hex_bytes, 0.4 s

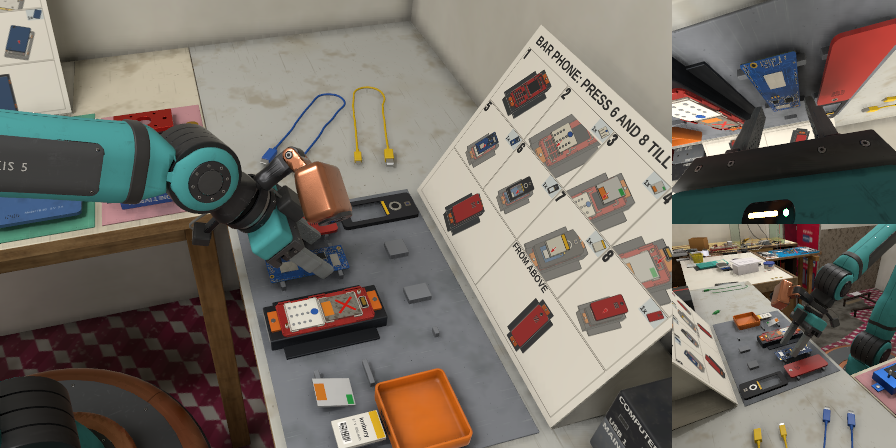R -21 618 587, 60 78 17, -27 -1 96, 56. Camera 649, 1 69 72, 100 -1 0

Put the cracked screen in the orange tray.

7064F47168117F681399D
